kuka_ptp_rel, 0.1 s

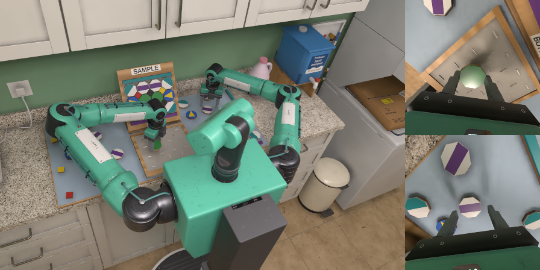R joints 86 41 -93 78 -92 84 -117, 695 -298 56, 0 0 -100, -45 -89 0, 68. L joints 102 25 -111 108 95 -72 122, 516 57 74, -1 1 -100, 66 -75 -1, 55. Torso joints 650. Base. Camera -412 373 1207, 59 -35 -73, -41 -91 11

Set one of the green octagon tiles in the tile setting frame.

L: PTP_REL {A1 -0.02, A2 -1.16, A3 -0.55, A4 -0.76, A5 0.04, A6 0.65, A7 1.40}
L: GRIP(46.3)
